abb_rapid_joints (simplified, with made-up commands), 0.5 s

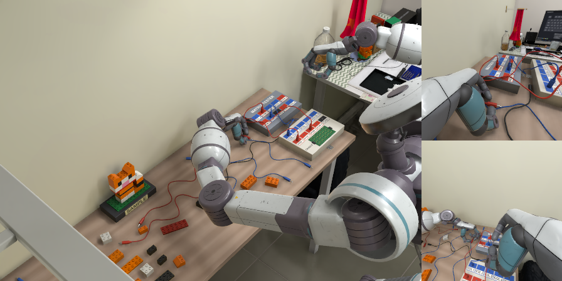R joints 103 91 -70 115 106 -47 30, 636 -398 272, -1 57 -82, 100 1 0, 6, tips 24 39 133, 26 77 135, 9 54 92. L joints 95 14 -76 64 103 -53 -9, 788 -185 1, -43 -31 -85, -59 81 0, 9, tips 24 -37 133, 26 -78 135, 9 -55 93. Torso joints 422. Camera -244 1157 1560, 50 -54 -68, -74 -67 -1
T_ROB_R: MoveAbsJ [103.1,90.7,-69.7,114.7,106.5,-46.9,30.2], v10, fine, tool0;
T_ROB_R: g_MoveTo 6.2;
T_ROB_R: Set_thumb [23.9,39.0,132.9];
T_ROB_R: Set_index [26.3,77.0,135.5];
T_ROB_R: Set_middle [8.8,54.2,92.5];
T_ROB_L: MoveAbsJ [94.7,14.0,-76.3,64.1,103.4,-53.4,-9.0], v10, fine, tool0;
T_ROB_L: g_MoveTo 8.6;
T_ROB_L: Set_thumb [23.8,-37.3,133.5];
T_ROB_L: Set_index [26.1,-78.0,135.4];
T_ROB_L: Set_middle [8.9,-54.6,93.0];
Set_torso [421.9];

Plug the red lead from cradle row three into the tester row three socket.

T_ROB_R: Set_thumb [23.2,38.9,133.0];
T_ROB_R: Set_index [26.1,76.9,135.1];
T_ROB_R: Set_middle [8.8,54.8,92.2];
T_ROB_L: MoveAbsJ [94.6,14.1,-76.3,64.2,103.4,-53.4,-8.9], v10, fine, tool0;
T_ROB_L: g_MoveTo 0.0;
T_ROB_L: Set_thumb [24.0,-43.1,133.3];
T_ROB_L: Set_index [27.7,-68.6,135.6];
T_ROB_L: Set_middle [8.9,-54.6,93.1];
